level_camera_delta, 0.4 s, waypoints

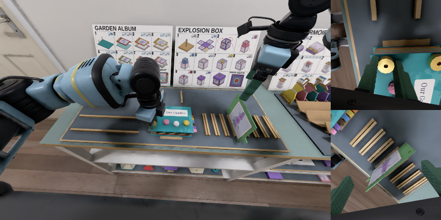R 259 225 282, 0 100 0, 54 0 84, 110. L -47 370 234, 0 100 0, 32 0 95, 25. Base. Head 3 51. Camera 439, 0 78 63, 100 0 0

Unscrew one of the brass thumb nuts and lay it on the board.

R501500501501500501500 L499500500500488501515 B500500500
